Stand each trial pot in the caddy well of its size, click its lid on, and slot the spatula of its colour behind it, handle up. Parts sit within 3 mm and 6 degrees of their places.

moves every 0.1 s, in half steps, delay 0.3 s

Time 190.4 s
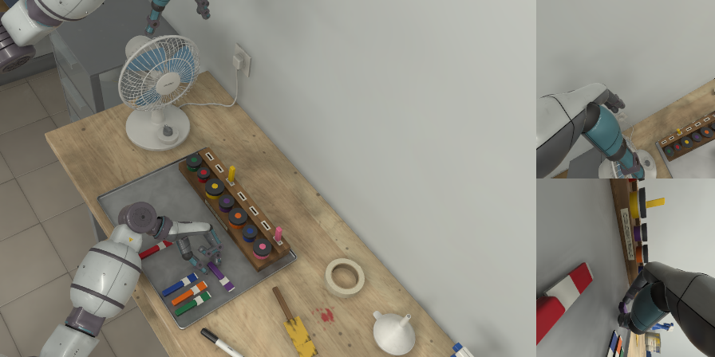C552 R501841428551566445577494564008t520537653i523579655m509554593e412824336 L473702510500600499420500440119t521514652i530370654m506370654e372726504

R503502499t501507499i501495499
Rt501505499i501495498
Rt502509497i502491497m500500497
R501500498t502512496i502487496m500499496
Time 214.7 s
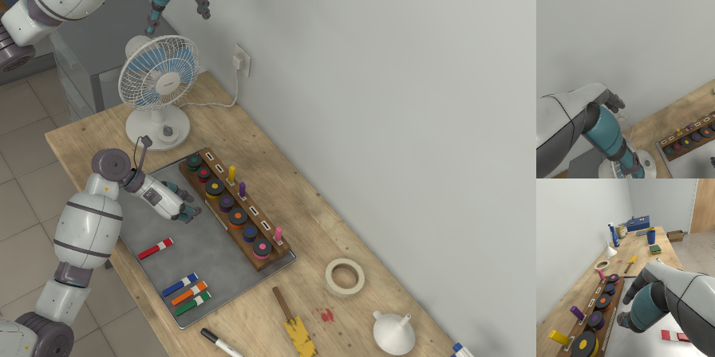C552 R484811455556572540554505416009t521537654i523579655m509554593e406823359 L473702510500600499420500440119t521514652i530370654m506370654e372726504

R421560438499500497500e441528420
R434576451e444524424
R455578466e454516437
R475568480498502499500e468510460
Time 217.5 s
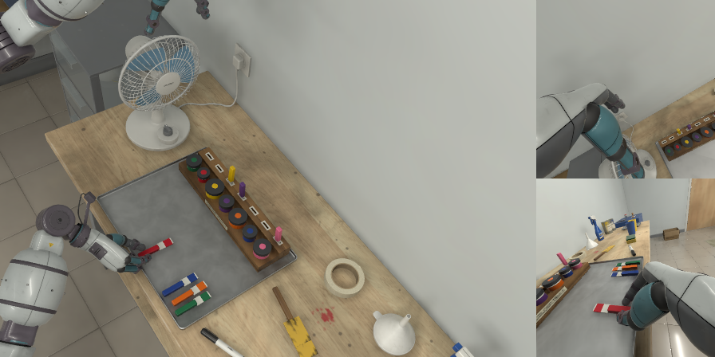C552 R454840433559570541554503416004t523539654i524575655m509554593e382835328 L473702510500600499420500440119t521514652i530370654m506370654e371726504

R503494499t499510497i501492497m500499496
R503478499t499511497i501492498e513498506
R504456500492494502500i501493498m500500496e528494508
R503440502477484503500t501507499i501494499m500500496e549488511
R506430506464470506500t501506499m500500496e569480514
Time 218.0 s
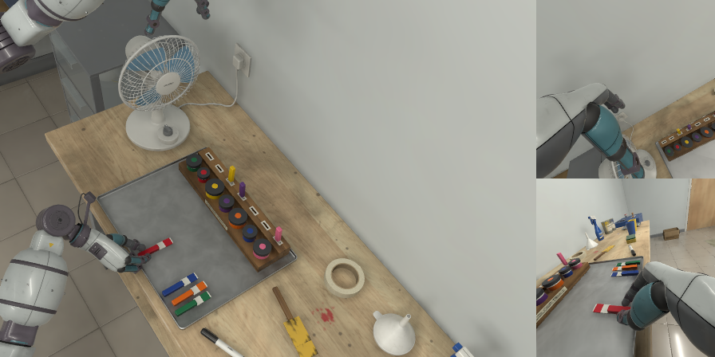C552 R454841433559570541554504416003t523540654i524572655m509554591e382835328 L473702510500600499420500440119t521514652i530370654m506370654e371726504

R509430512453460511500i501494499m500501497e563480520
R516428517449452514500t502507498i501493498e558480528
R518430525451446515500e545482537
R521436531454444514500t502506498i501494498e550480537
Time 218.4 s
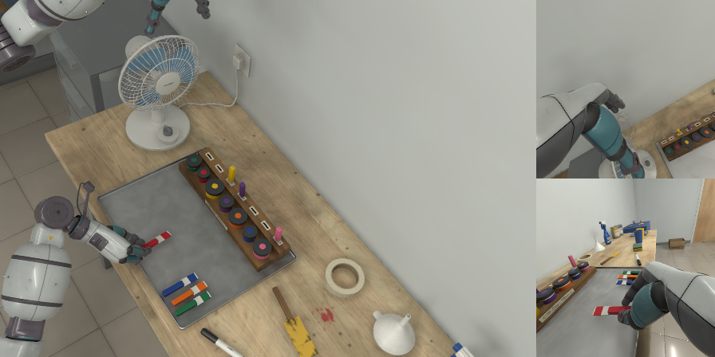C552 R455830433553576537563494422001t521542654i524574656m509554586e391833330 L473702510500600500420500440119t521514652i530370654m506370654e372726504

R527438540458440514500m500500501
R535444547463438515500
R539454554467436515500t501507498i501493498
R541466560473434514500t501508498m500500499
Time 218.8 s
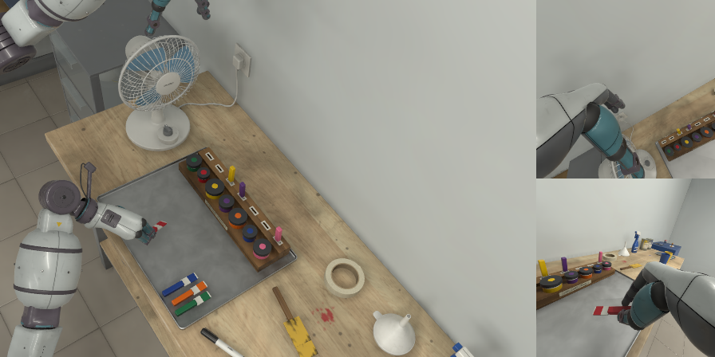C552 R457818436536590525584480449002t522541654i524573656m509555584e402829337 L473702510500600499420500440119t521514652i530370654m506370654e372726504

R545474565478432513500t501509498i501492498m500500498e579450513
R546482568482430510500i501491497m500500497e574450505
R546488570487428506500t501509498m500500497e568450499
R546492570493426503500m500501497
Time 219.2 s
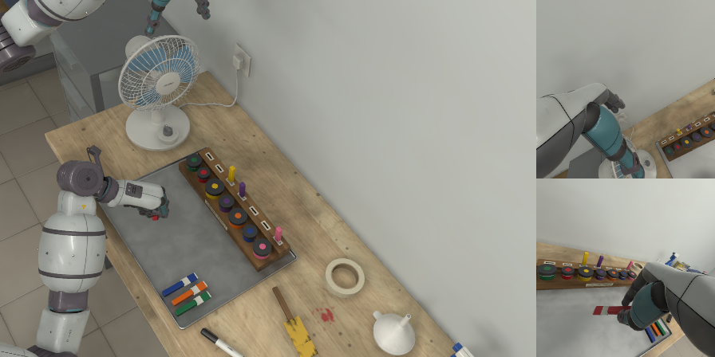C552 R464807448517598511599483501002t522541654i524573656m509555585e419820343 L473702510500600500420500440119t521514652i530370654m506370654e372726504

R546494570498426499500m500501497
R546494568501428494500
R543496568505428489500
R542498565506430483500
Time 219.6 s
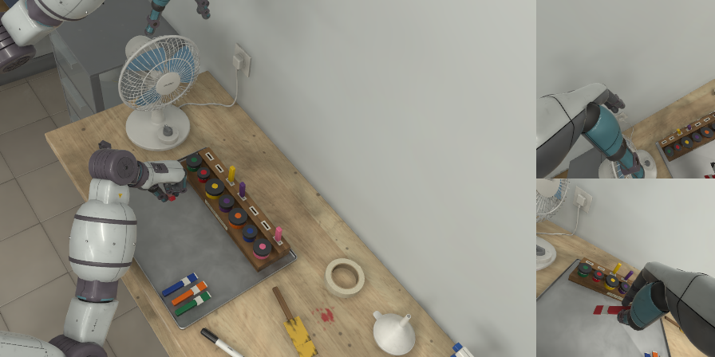C552 R473804461509600505586490550002t522541654i524573655m509555581e433809345 L473702510500600500420500440119t521514652i530370654m506370654e371726504

R540498564507430476500
R540498562508432472500
R540498562508434467500
R538500561507438465500
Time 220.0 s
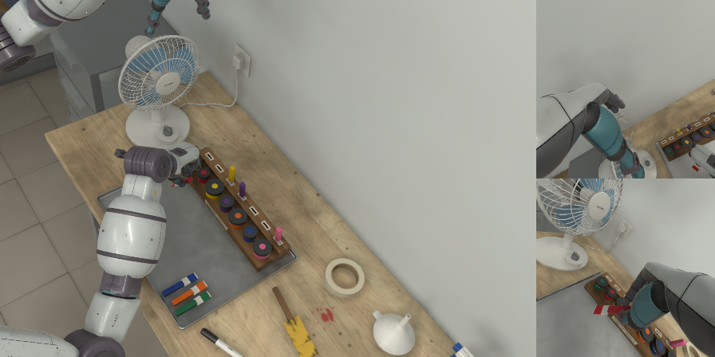C552 R481803475513599509551485585002t522541654i524573655m509556579e443800345 L473702510500600500420500440119t521514652i530370654m506370654e372726504

R537500558505440461500t502510498
R536502557504444455500
R534506556501446452500
R529516553499450452500
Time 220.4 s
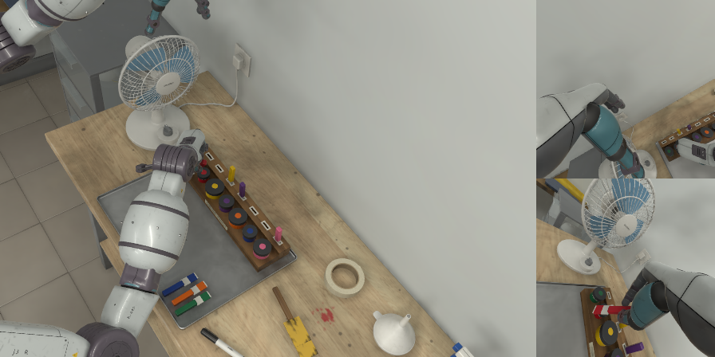C552 R489802487526594519509477597002t522541654i524573655m509556579e451791346 L473702510500600500420500440119t521514652i530370654m506370654e372726504

R529524545498456454500
R521532534497466463500
R512534519498480476500
R506526509500490488500
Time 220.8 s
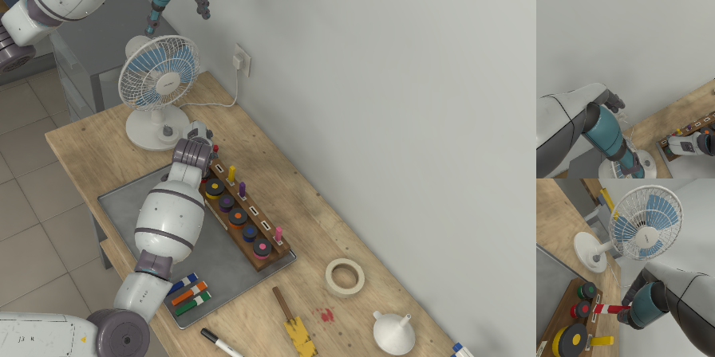C552 R497802501547581535460483590002t523542654i524573655m509556579e456782352 L473702510500600500420500440119t521514652i530370654m506370654e372726504

R502516501t501507498i501493498
R500506500t501506498i501495499m500499502
Rm500499504
Rm500499505
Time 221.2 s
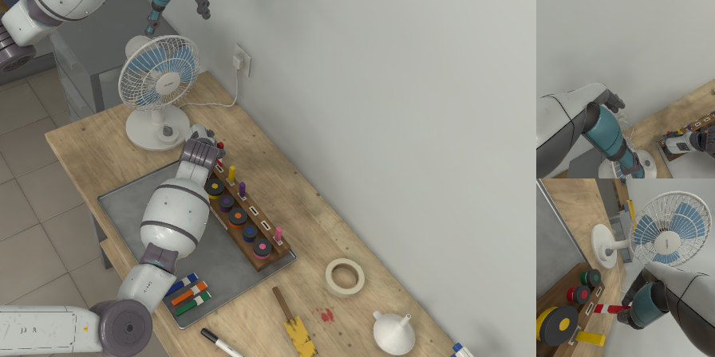C552 R500808506555572543444494582002t523542654i524573655m509556579e456780355 L473702510500600499420500440119t521514652i530370654m506370654e372726504

Ri501493498
hold
R500500500
R500508500502498501500
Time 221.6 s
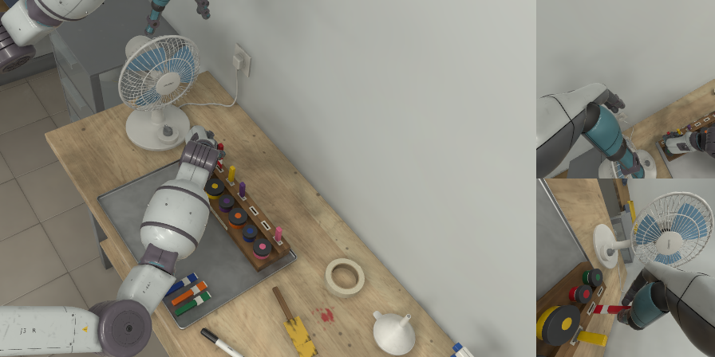C552 R500808506555572543443494582002t523542654i524574656m509555583e456780355 L473702510500600499420500440119t521514652i530370654m506370654e372726504

R500514500
R500516500503498499500
R499510502
R500510500
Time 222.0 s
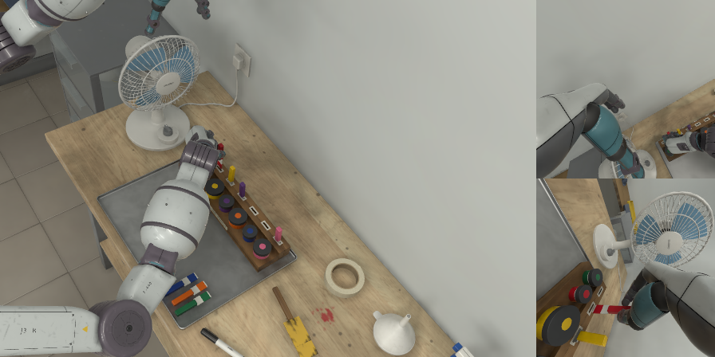C552 R500809506554572544443494582002t523542654i524574656m509555584e456780355 L473702510500600499420500440119t521514652i530370654m506370654e372726504

R500508500
hold
hold
hold
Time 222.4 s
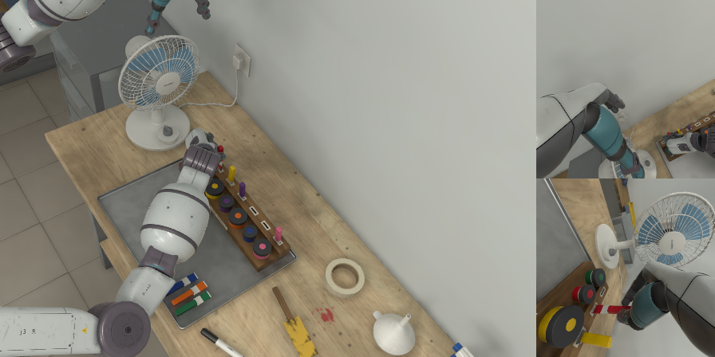C552 R500811506554571545442493581002t523542654i524574656m509555584e455782355 L473702510500600499420500440119t521514652i530370654m506370654e372726504

R500528500
R500552500
R498554499
R502526501
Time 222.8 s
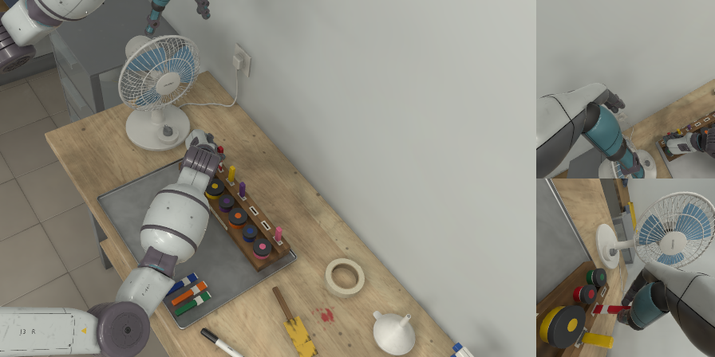C552 R500812506554571545442493581002t523542654i524574656m509555584e455782355 L473702510500600499420500440119t521514652i530370654m506370654e372726504

hold
hold
R499504497
hold
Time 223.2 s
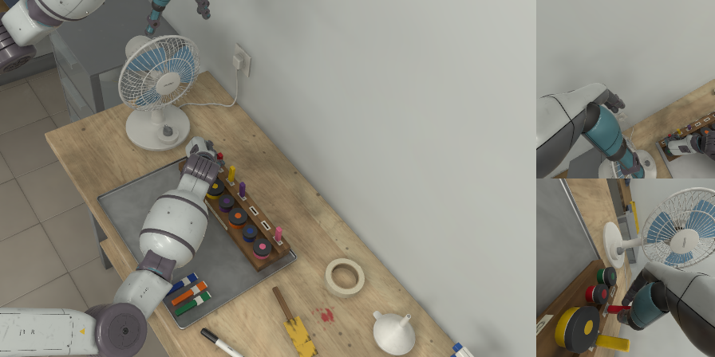C552 R501820506554571545442493581002t523542654i524574656m509555584e453785355 L473702510500600500420500440119t521514652i530370654m506370654e372726504

Ri501493498
Rt500503499i500496499
Rt501500500i501500500
Rt500499500i500501500
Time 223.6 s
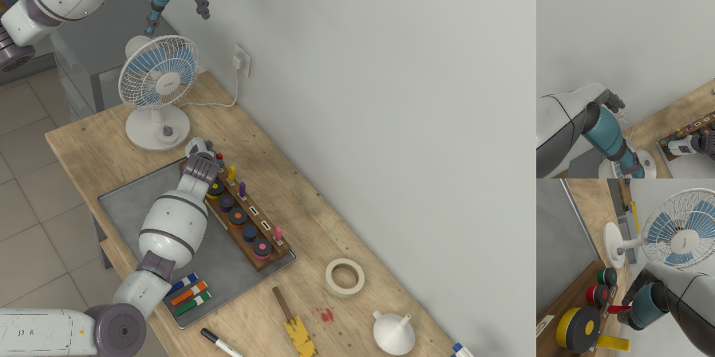C552 R500820506554571545442493581002t523542654i524574656m509555584e453785355 L473702510500600499420500440119t521514652i530370654m506370654e371726504

Ri500501500
Rt500499500
Rt501499500i500501500
Rt500495500i499505500
Ri499505499m500500503
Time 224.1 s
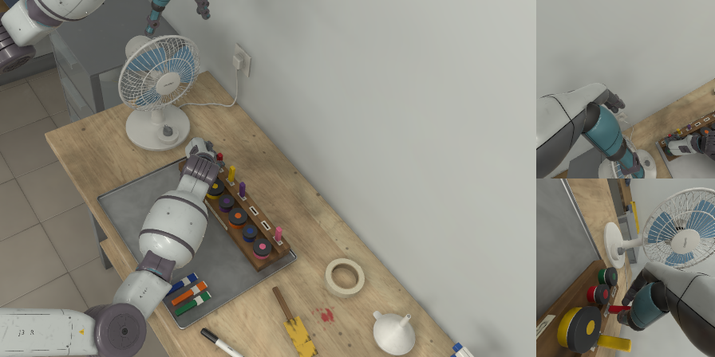C552 R500820506554571545442493581004t522540654i524575656m509555584e453785355 L473702510500600499420500440119t521514652i530370654m506370654e372726504

Rt499498499i500503499
hold
R493490496m499500503
R484472488
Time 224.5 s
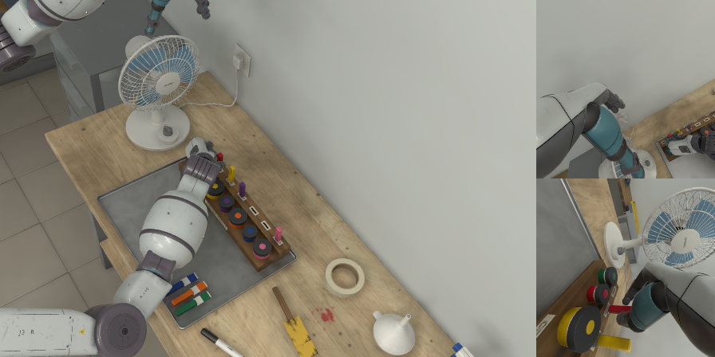C552 R500820506554571545442493581009t523537654i523579655m509555585e453785355 L473702510500600499420500440119t521514652i530370654m506370654e372726504

R475456461501508510500m500500503
R468450426504522528500m500500503
R468462394505534543500
R475478379504542547500m500500502
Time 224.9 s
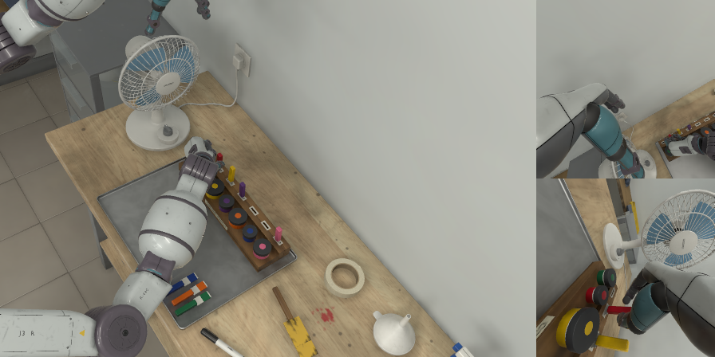C552 R500819506554571545442493581009t522537653i524579655m509554588e453785353 L473702510500600499420500440119t521514652i530370654m506370654e372726504

R482494372501546548500m500500502
R485502371500548547500
R485504371499550544500
R484504373498552538500
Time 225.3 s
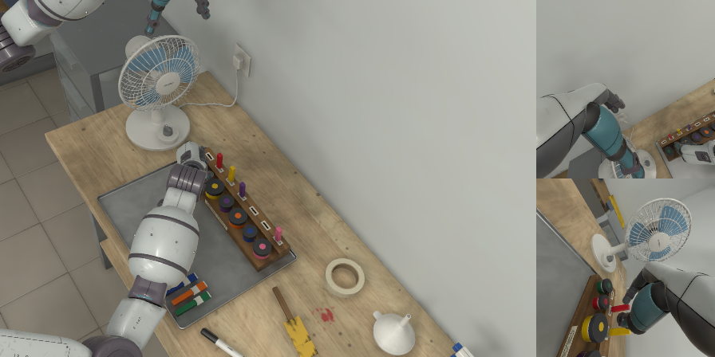C552 R493811486544582537463479591009t522537653i524579655m508554592e453790336 L473702510500600499420500440119t521514652i530370654m506370654e372726504

R482504372497554536500
R483504370495554532500
R483506370494554529500
R485508371493556526500
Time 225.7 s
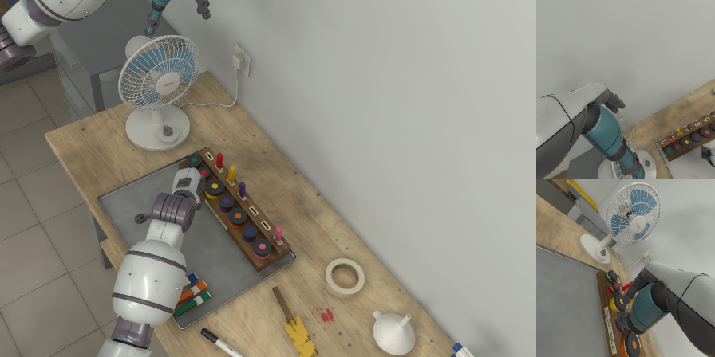C552 R489812460528593525503474596009t522537653i524579655m509554593e447797315 L473702510500600499420500440119t521514652i530370654m506370654e372726504

R484518373493558524500
R484528376491558523500
R485548386490556520500
R489568402490554517500
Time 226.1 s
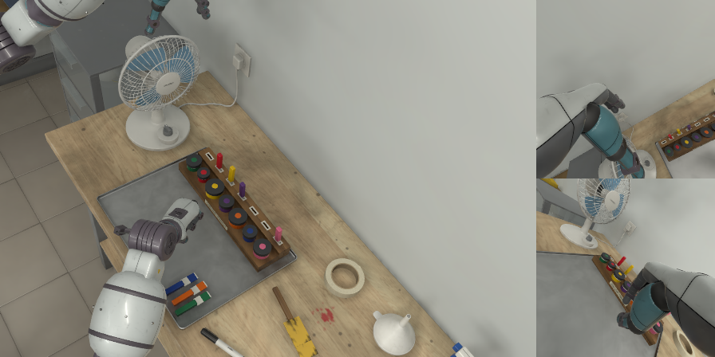C552 R485813433515598514543480588009t522537653i524579655m509554593e438801297 L473702510500600499420500440119t521514652i530370654m506370654e372726504

R492578429490544513500
R495570462491530506500
R499550486493516503500
R499530497
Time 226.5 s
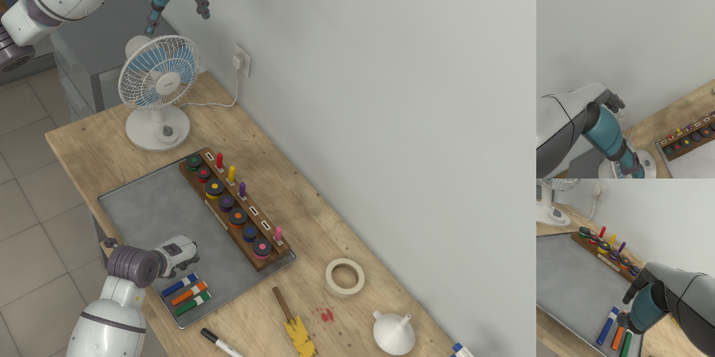C552 R482819412506600507572491568009t522537653i524579655m509554593e428804284 L473702510500600499420500440119t521514652i530370654m506370654e371726504

hold
R500502500
hold
R500502500
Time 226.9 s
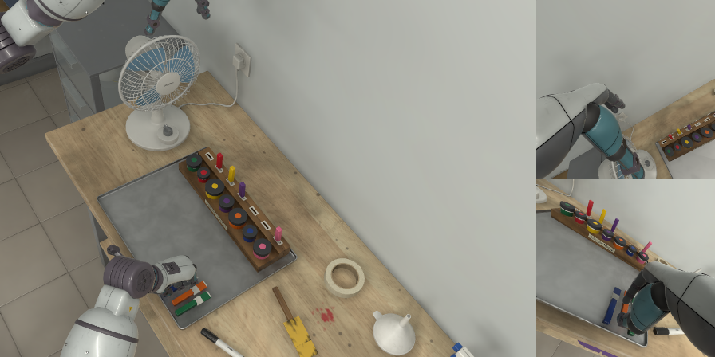C552 R481832405502600502584497554009t522537653i524579655m509554593e422808283 L473702510500600499420500440119t521514652i530370654m506370654e372726504

hold
hold
hold
R500518500
R501536498
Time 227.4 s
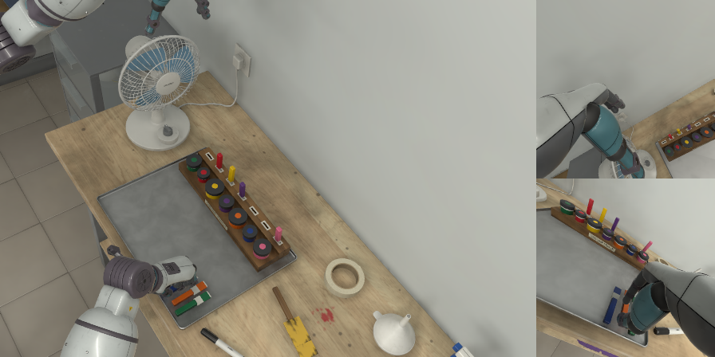C552 R481832405502600502584498554009t522537653i524579655m509554593e422808283 L473702510500600500420500440119t521514652i530370654m506370654e372726504

R501540498
R500526500
R500512500
R498506499
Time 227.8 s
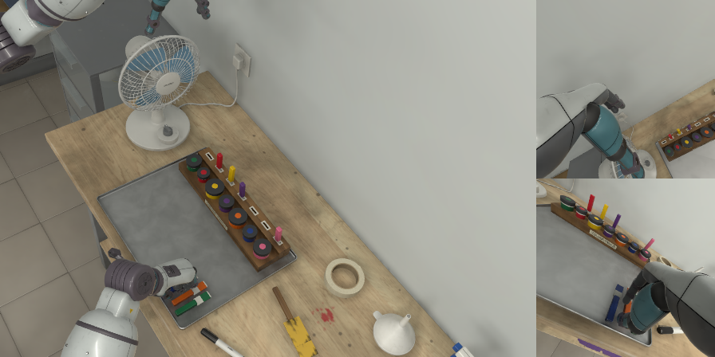C552 R481837405502600501584498554009t522537653i524579655m509554593e421809283 L473702510500600499420500440119t521514652i530370654m506370654e372726504

R499502502
R497500505
R496500507
R495500509
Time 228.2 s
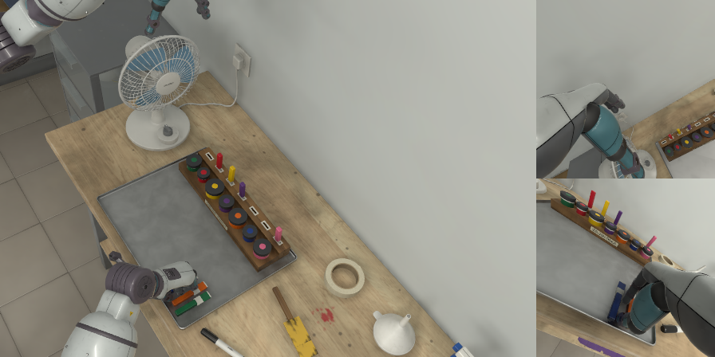C552 R481839405502600502584498554009t522537653i524579655m509554593e420810283 L473702510500600499420500440119t521514652i530370654m506370654e372726504

R492500509
R492500509t500501500i500498500m500500499
R490500513t500504499i500496499m500500496
R488500516t499500500i499500500m499500500
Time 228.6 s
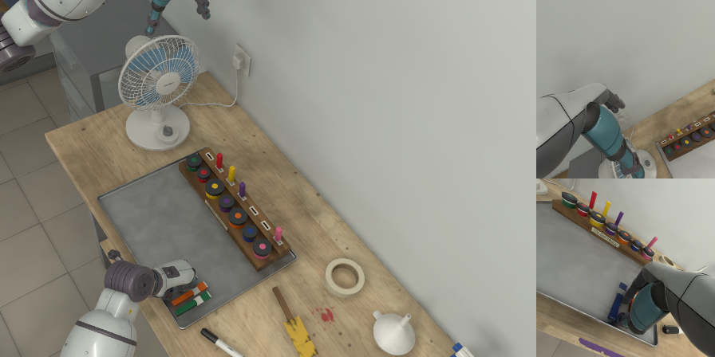C552 R480839406502600502584498554009t522537653i524579655m509554593e419810284 L473702510500600499420500440119t521514652i530370654m506370654e372726504

R487500518t500501500i500499500m500499500
R488498516t500498501i500502501m500500502
R494492510t500499501
R498484503500502500500
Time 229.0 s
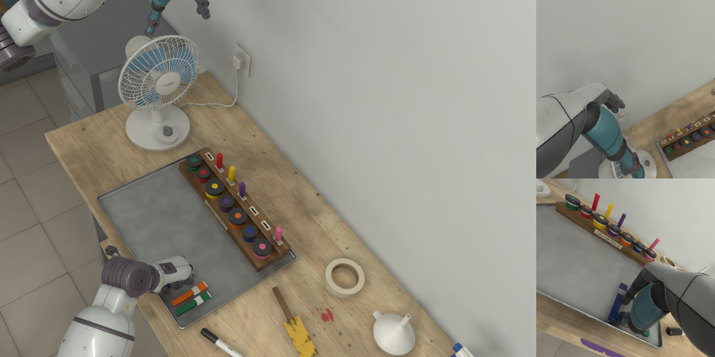C552 R478839409502600502584498554006t522539652i524577654m508554591e419812286 L473702510500600500420500440119t521514652i530370654m506370654e372726504

R501478498504514498500
R498476499506528494500
R497480498511546490500
R495482501516562486500
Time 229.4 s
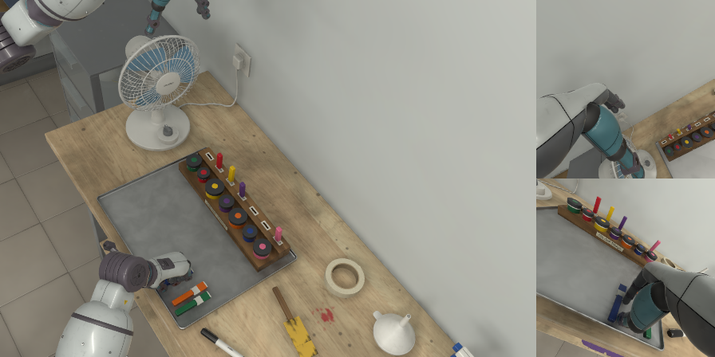C552 R477837410502600502585497553009t522537654i524579655m508554593e419812288 L473702510500600499420500440119t521514652i530370654m506370654e372726504

R493486500519570484500e429556560
R490488501522570483500e427554566
R486492501527568483500e421550564
R483496501531568484500e416548566
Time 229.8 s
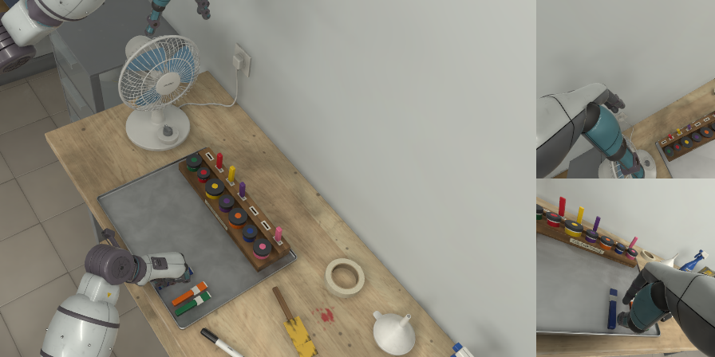C552 R477833410510599509597488520008t522537654i524579655m508554593e411819294 L473702510500600499420500440119t521514652i530370654m506370654e372726504

R483496501534566483500
R482500503536562482500
R482506503543560484500e414528553
R482508503546558486500e445516532
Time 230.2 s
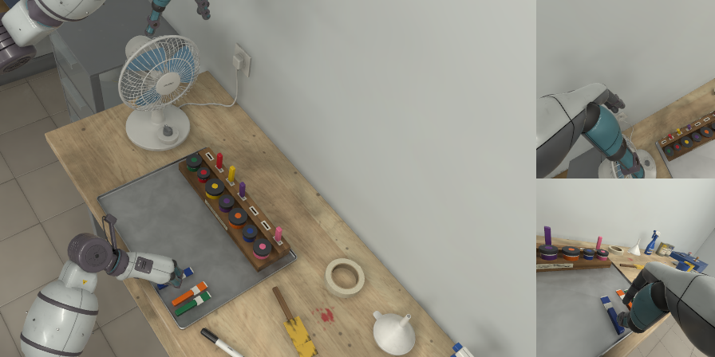C552 R475831411524595519595480477008t522537654i524579655m508554593e396830307 L473702510500600499420500440119t521514652i530370654m506370654e372726504

R486510501548552487500e452512525
R487514499545546488500e460508516
R488514500538536491500e478504505
R495508501527524493500e490502501
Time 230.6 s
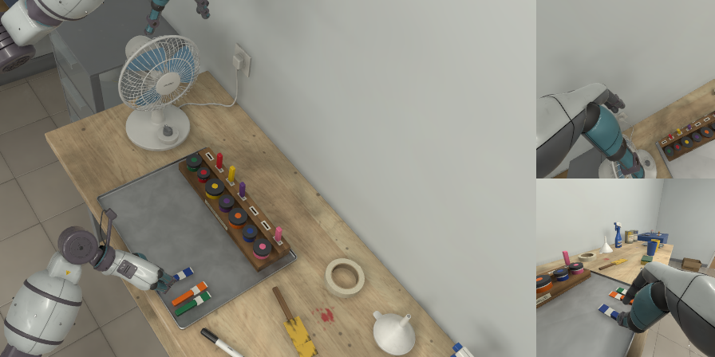C552 R472831412544584531575485435008t522537654i524579655m508554593e380835317 L473702510500600499420500440119t521514652i530370654m506370654e372726504

R497510501515512498500e492502502
R497512501
hold
hold
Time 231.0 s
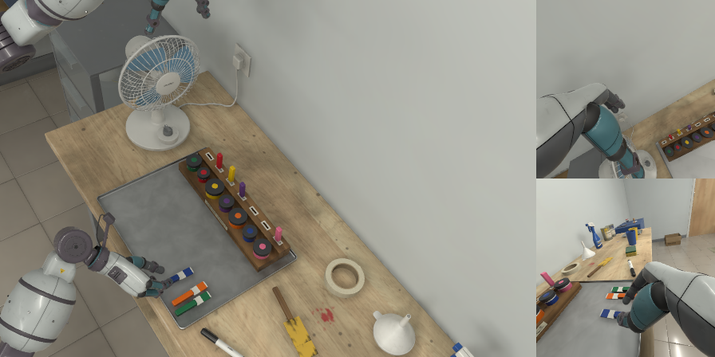C552 R471833412559571539554502416008t522537654i524579655m508554593e375836318 L473702510500600500420500440119t521514652i530370654m506370654e371726504

hold
R502506497500504500500
R503514495503508499500
R502524497
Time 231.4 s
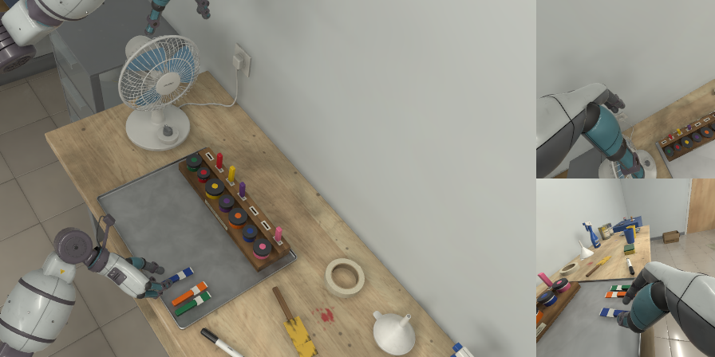C552 R471834412559570540553503415008t522537654i524579655m508554593e374836319 L473702510500600499420500440119t521514652i530370654m506370654e372726504

R501528498
R501530498e506498487
R501526498e518496483
R501516498e516496486
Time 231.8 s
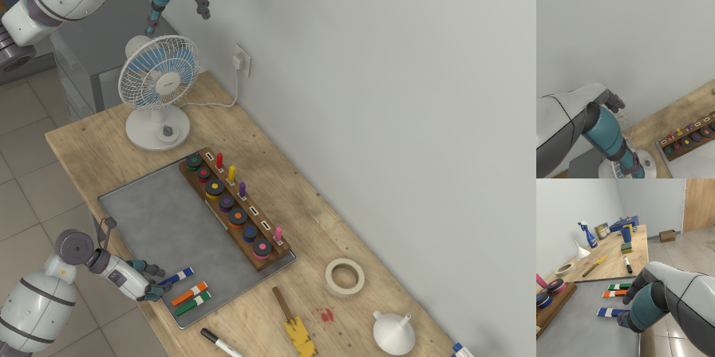C552 R471837411561569538550504414008t522537654i524579655m508554593e373837319 L473702510500600499420500440119t521514652i530370654m506370654e372726504

R500506500e507498497
Re502500501
Rt498500500i499500500
hold
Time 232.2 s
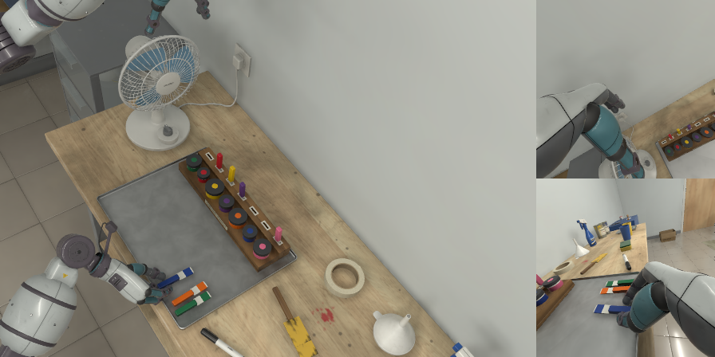C552 R471841411561569539550504414008t523537654i524579655m508554593e374836316 L473702510500600500420500440119t521514652i530370654m506370654e372726504

Rt498504500i500496500
Rt499506500i501494500
hold
R502506501500502500500t499508499i501493499
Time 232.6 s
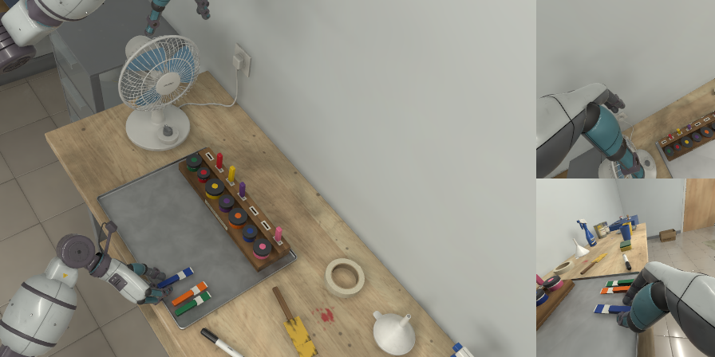C552 R471841411561569538550503414008t522538654i523579655m508554593e374836316 L473702510500600499420500440119t521514652i530370654m506370654e372726504

Rt498504499i500498500
Rt498507498i500495499m500500499
Rt499510497i501492498m500499496
Ri501492497
